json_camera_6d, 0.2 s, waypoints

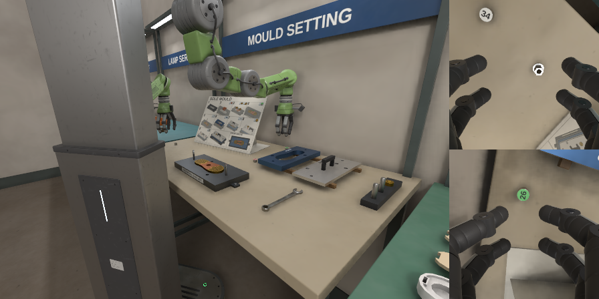R 299 -85 1066, 3 96 29, -56 26 -78, 28, tips 18 -22 147, 18 22 146, -18 22 146, -18 -23 147. L -326 -116 1208, 4 96 29, 28 -29 92, 70, tips 18 43 147, 18 -43 147, -18 -43 147, -18 43 147. Base. Camera 325, -3 -96 -29
{"right": {"position": [0.299, -0.085, 1.066], "rotation": [0.825, 0.136, -0.549, -0.564, 0.256, -0.785], "gripper": 0.028, "thumb": [0.018, -0.022, 0.147], "index": [0.018, 0.022, 0.146], "middle": [-0.018, 0.022, 0.146], "ring": [-0.018, -0.023, 0.147]}, "left": {"position": [-0.326, -0.116, 1.208], "rotation": [-0.960, -0.045, 0.277, 0.278, -0.287, 0.917], "gripper": 0.070, "thumb": [0.018, 0.043, 0.147], "index": [0.018, -0.043, 0.147], "middle": [-0.018, -0.043, 0.147], "ring": [-0.018, 0.043, 0.147]}, "base": [0.000, 0.000, 0.000]}

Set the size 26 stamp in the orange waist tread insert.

{"right": {"position": [0.299, -0.047, 1.077], "rotation": [0.848, 0.124, -0.515, -0.528, 0.259, -0.808], "gripper": 0.028, "thumb": [0.018, -0.022, 0.147], "index": [0.018, 0.022, 0.146], "middle": [-0.018, 0.023, 0.146], "ring": [-0.018, -0.022, 0.147]}, "left": {"position": [-0.326, -0.116, 1.207], "rotation": [-0.960, -0.046, 0.277, 0.278, -0.287, 0.917], "gripper": 0.070, "thumb": [0.018, 0.043, 0.147], "index": [0.018, -0.044, 0.147], "middle": [-0.018, -0.043, 0.147], "ring": [-0.018, 0.042, 0.147]}, "base": [0.000, 0.000, 0.000]}
